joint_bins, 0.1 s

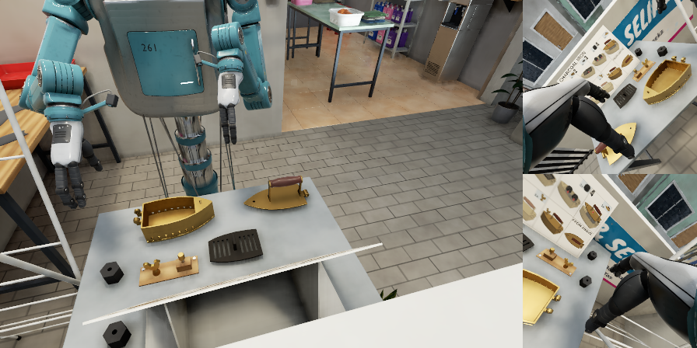R joints 44 21 -40 102 18 -91 42, 532 -134 215, 0 0 -100, 100 0 0, 96, tips 15 -12 123, 21 106 124, 4 106 125. L joints 13 9 -16 143 0 -115 19, 368 180 241, 0 0 -100, -100 0 0, 96, tips 15 12 123, 21 -106 124, 4 -106 125. Torso joints 422. Base. Camera 1015 205 618, -76 7 -65, 10 99 -1

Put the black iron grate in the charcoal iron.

128 128 128 128 128 128 128 255 128 128 128 128 128 128 128 128 128 128 128 128 128 128 128 128 255 128 128 128 128 128 128 128 128 128 128 128 128 128
